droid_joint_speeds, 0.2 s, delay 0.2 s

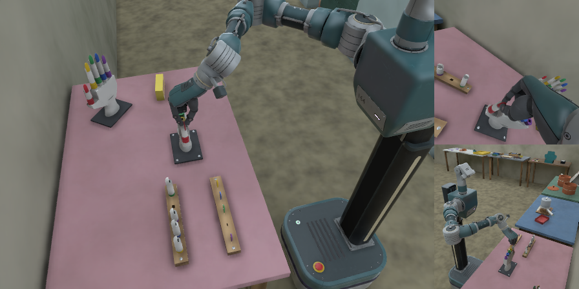R joints 92 50 -89 112 53 -77 73, 587 -139 188, 8 0 -100, 99 -11 8, 0, tips 16 39 124, 17 53 125, 6 45 62, -10 43 56, -22 42 51. Torso joints 674. Base. Camera 638 561 856, -14 -65 -74, -97 24 -4

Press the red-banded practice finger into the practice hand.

[0.01, -0.02, 0.01, -0.01, 0.01, -0.01, 0.00, 1.00, 0.000, -0.008, 0.001, -0.001, 0.015, 0.001, 0.000, 0.000, 0.000, 0.000, 0.000, 0.000, 0.000, 0.000, 0.000, 0.000, 0.000, 0.000, 0.00]
